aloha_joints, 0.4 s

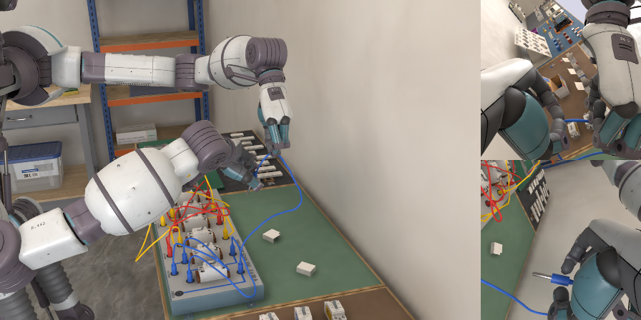R joints 61 36 -43 93 97 -61 -89, 751 -45 315, 58 40 -71, -41 90 17, 12, tips 24 36 133, 26 81 135, 9 55 93. L joints 87 25 -66 78 85 -69 -12, 789 -33 378, 1 -3 -100, -48 88 -4, 0, tips 24 -49 134, 28 -65 136, 9 -56 79. Torso joints 569. Base. Camera 1005 -1167 843, -24 89 -38, 97 24 -4
[1.521, 0.438, -1.152, 1.365, 1.488, -1.208, -0.214, 0.00, 0.024, -0.049, 0.134, 0.028, -0.065, 0.136, 0.009, -0.056, 0.079, 1.063, 0.626, -0.757, 1.626, 1.697, -1.065, -1.555, 0.10, 0.024, 0.036, 0.133, 0.026, 0.081, 0.135, 0.009, 0.055, 0.093, 0.569, 0.000, 0.000, 0.000]

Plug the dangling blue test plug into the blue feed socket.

[1.521, 0.438, -1.152, 1.365, 1.488, -1.208, -0.214, 0.00, 0.029, -0.072, 0.119, 0.033, -0.044, 0.120, 0.009, -0.056, 0.079, 1.063, 0.626, -0.757, 1.627, 1.697, -1.064, -1.555, 0.04, 0.024, 0.040, 0.133, 0.027, 0.075, 0.135, 0.009, 0.054, 0.094, 0.569, 0.000, 0.000, 0.000]
